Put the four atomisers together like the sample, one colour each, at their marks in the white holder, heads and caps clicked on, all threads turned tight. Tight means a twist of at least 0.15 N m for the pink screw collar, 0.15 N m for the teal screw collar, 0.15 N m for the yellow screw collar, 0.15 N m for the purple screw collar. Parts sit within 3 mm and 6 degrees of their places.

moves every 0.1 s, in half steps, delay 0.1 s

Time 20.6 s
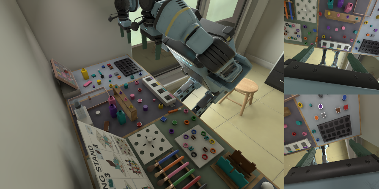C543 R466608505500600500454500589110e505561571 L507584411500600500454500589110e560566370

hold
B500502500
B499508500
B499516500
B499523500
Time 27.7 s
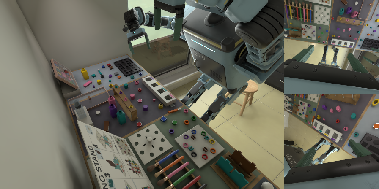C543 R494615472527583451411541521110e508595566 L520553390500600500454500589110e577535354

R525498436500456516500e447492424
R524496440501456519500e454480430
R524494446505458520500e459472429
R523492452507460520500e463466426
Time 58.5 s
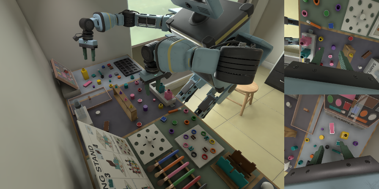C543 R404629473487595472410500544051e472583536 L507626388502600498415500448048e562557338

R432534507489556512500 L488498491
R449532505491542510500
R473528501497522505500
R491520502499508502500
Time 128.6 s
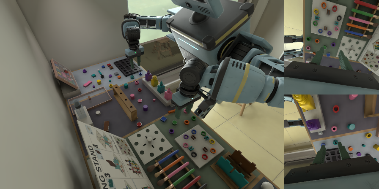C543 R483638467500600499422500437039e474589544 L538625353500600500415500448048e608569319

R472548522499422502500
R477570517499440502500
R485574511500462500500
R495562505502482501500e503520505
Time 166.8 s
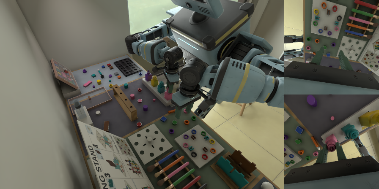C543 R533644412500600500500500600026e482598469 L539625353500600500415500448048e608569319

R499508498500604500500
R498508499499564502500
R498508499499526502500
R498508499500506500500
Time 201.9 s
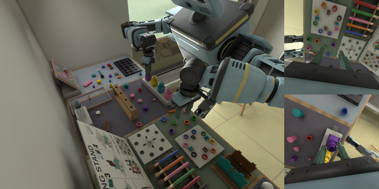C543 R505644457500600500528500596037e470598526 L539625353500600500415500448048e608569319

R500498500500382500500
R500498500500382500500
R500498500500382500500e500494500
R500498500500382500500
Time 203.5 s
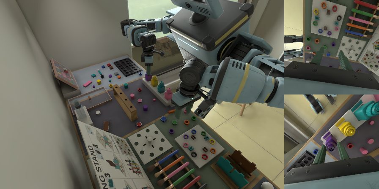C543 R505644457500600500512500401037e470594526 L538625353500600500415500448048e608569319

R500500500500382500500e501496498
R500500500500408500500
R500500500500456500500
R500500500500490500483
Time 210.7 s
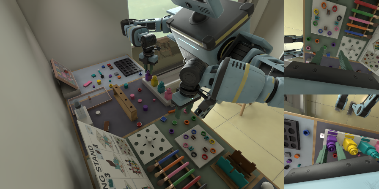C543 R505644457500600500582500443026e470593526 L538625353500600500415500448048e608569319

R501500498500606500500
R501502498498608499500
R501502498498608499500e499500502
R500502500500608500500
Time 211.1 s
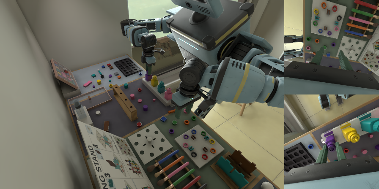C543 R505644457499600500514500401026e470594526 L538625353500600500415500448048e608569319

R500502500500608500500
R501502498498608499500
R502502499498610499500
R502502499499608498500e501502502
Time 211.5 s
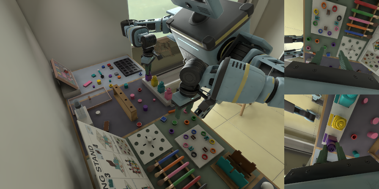C543 R505645457499600500446500416026e470595526 L538625353500600500415500448048e608569319

R501502498499606498500
R500502500501608498500
R502502501500608500500
R502502499500610500500
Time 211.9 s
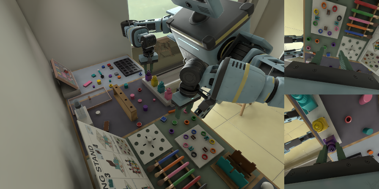C543 R505645457500600500402500481026e470596526 L539625353500600500415500448048e608569319

R501502498498610499500e499500502
R501502498498608499500
R501502498498608499500
R501502498498610499500
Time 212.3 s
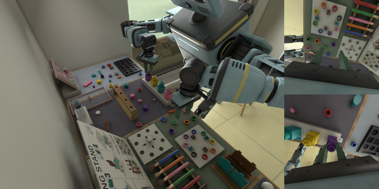C543 R505645457499600500419499558026e470596526 L539625353500600500415500448048e608569319

R501502498498610499500
R501502498498608499500
R501502498498608499500e501504504
R501502498498608499500
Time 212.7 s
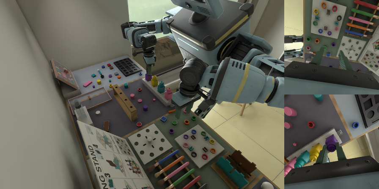C543 R505645457499600501487499599026e470599525 L538625353500600500415500448048e608569319

R501502498498610499500
R501502498498602499500
R501502498498562499500
R501502498498522499500
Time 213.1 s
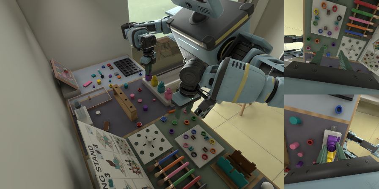C543 R505645457500600501562500579026e471600525 L539625353500600500415500448048e608569319

hold
hold
R501502498498500499510
hold
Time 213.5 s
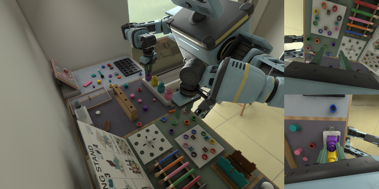C543 R505645457500600501569500572026e471600526 L539625353500600500415500448048e608569319

hold
hold
R499500502500474500500e499492502
R500500500500432500500
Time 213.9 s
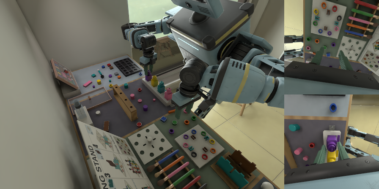C543 R505645457500600500568500574036e471600526 L539625353500600500415500448048e608569319

R500500500500402500500
R500500500500394500500e498490499
R500498500500392500500
R500498500500392500500
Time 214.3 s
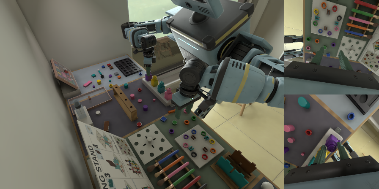C543 R505645457500600500503500600036e470599526 L538625353500600500415500448048e608569319

R500500500500392500500
R498500499500392500500e500494500
R500500500500392500500
R500500500500392500500
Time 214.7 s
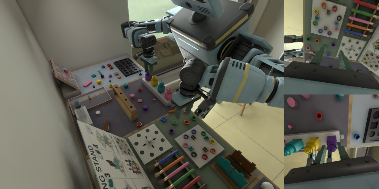C543 R505645457500600500422500563036e470597526 L538625353500600500415500448048e608569319

R500500500500392500500e498488501
R500500500500392500500
R500500500500392500500
R500500500500392500500
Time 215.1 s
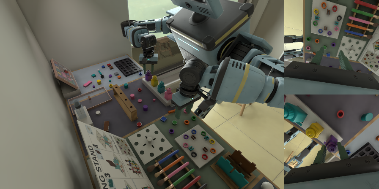C543 R505645457500600500400500497036e470596526 L538625353500600500415500448048e608570319

R500500500500392500500
R500500500500392500500e500492500
R500500500500392500500
R500500500500392500500
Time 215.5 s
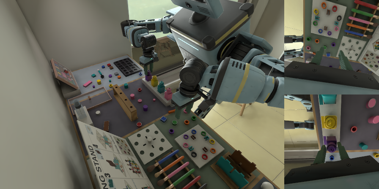C543 R505645457500600500434500425036e470595526 L538625353500600500415500448048e608569319

R500500500500392500500
R500500500500392500500e498488499
R500500500500392500500
R500500500500390500500
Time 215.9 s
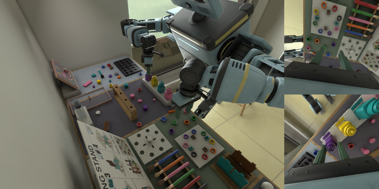C543 R505645457500600500509500400036e470594526 L538625353500600500415500448048e608569319

R500500500500392500500
R500500500500392500500
R500500500500416500500e500492500
R500500500500458500500
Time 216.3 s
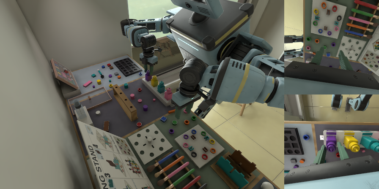C543 R505645457500600500577500436036e470594526 L538625353500600500415500448048e608570319

R500500500500490500480
hold
hold
hold
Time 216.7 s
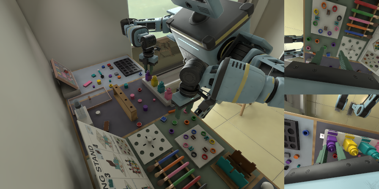C543 R505645457500600500583500445026e470592526 L539625353500600500415500448048e608569319

R500500500500524500500
R500500500500568500500
R501500498500598500500
R501500498500606500500
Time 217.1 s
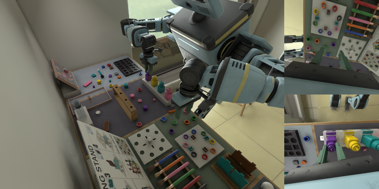C543 R505645457500600500560500420026e470593526 L538625353500600500415500448048e608569319

R500500500500608500500e499500502
R500500500500608500500
R501500498500608500500
R501500498500608500500
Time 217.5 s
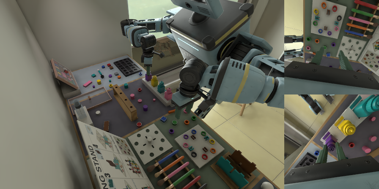C543 R505645457500600501484501401026e470594526 L538625353500600500415500448048e608570319

R502500499498608499500
R502500501498608499500
R502500501498610499500e501500502
R501500498500608500500
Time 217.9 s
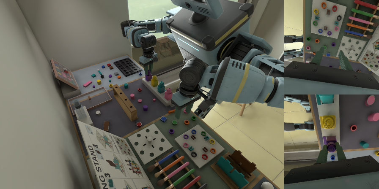C543 R505645457500600500417500444026e470596526 L538625353500600500415500448048e608569319

R501500498500608500500
R501502498498608499500
R501502498498608499500
R501500498498608499500e501502502
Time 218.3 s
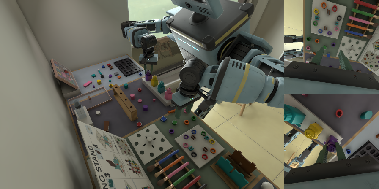C543 R505646457499600501402499522026e470597526 L538625353500600500415500448048e608569319

R501500498498608499500
R501500498498608499500
R501500498498610499500
R501500498498610499500e501506502
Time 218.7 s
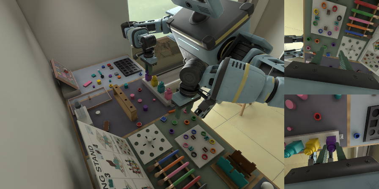C543 R505646458500600501449499586026e470598526 L539625353500600500415500448048e608569319

R501500498498608499500
R502500499498612499500
R502502499500612500500e500506500
R501502498500610500500
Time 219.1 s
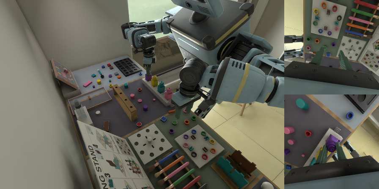C543 R505646458500600500526500597027e471599526 L539625353500600500415500448048e608569319

R499502498499590502500
R498500499499544502500
R498500499500512500500
hold
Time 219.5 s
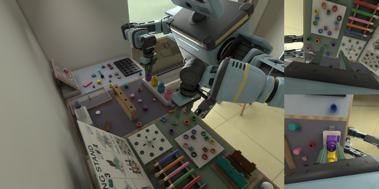C543 R505646457500600500568500573026e471600526 L539625353500600500415500448048e608569319

hold
R498500499500502500514
hold
hold
R500500500500502500500
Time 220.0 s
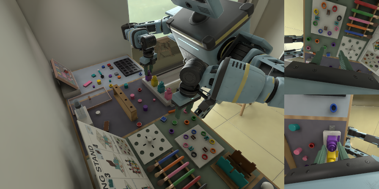C543 R505646457500600500569500573040e471600526 L538625353500600500415500448048e608569319

R502488501
R502468501
R496444499500498500500
R488422499500494500500e494436500
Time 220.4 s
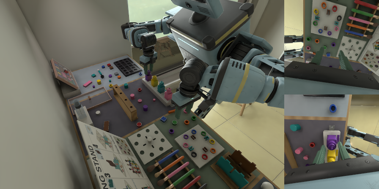C543 R505642457500600500569500572040e470599525 L538625353500600500415500448048e608569319

R466434497501486502488e495432511
R431472494501474502500e501466521
R403504491503462503500e503500521
R389518490503456505500e504508518
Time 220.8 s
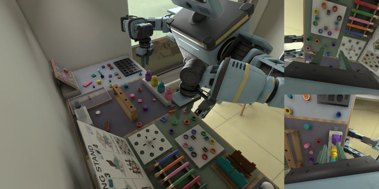C543 R497630457498600501561500579028e470588527 L539625353500600500415500448048e608570319

R385524489503454505500e503508513
R385528489502454507500e502508509
R383528488502454507500
R381526488500454508500
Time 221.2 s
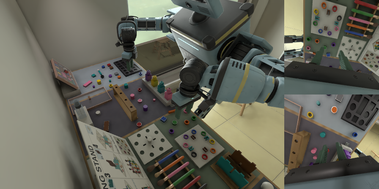C543 R472635454495600502531500595028e470590530 L539625353500600500415500448048e608569319

R383528488500454508500
R384526486500454508500
R384526484498454508500e495502472
R384528486498454508500e495502470
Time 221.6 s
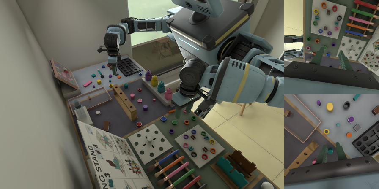C543 R447640452490599500497500600028e470592527 L539625353500600500415500448048e608569319

R384526486498454508500e496506460
R382526484496454507500e497510448
R396534485496458507500e500514446
R420552489498468506500e502518447
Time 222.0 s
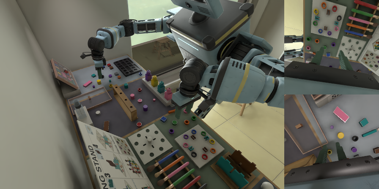C543 R418647449487599493460501591028e469593515 L538625353500600500415500448048e608569319

R450558493498478506500e502524461
R479546494
R495528497
hold
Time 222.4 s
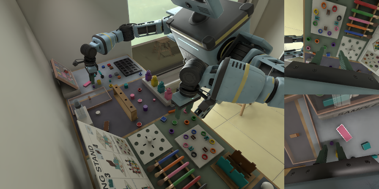C543 R409656448485599491448500585028e469597510 L538625353500600500415500448048e608569319

hold
hold
hold
hold
R501516498
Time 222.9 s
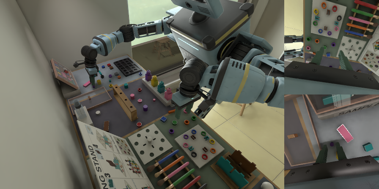C543 R409658448485598491448500585028e470598510 L538625353500600500415500448048e608569319

R502532499
R502540499
R500534500
R500520500
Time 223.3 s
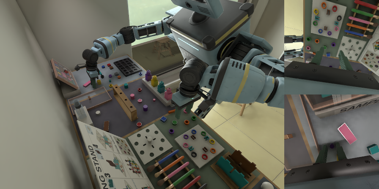C543 R410664448485598491448500585028e470601509 L538625353500600500415500448048e608569319

R500508500
hold
R500500500500500500480
hold
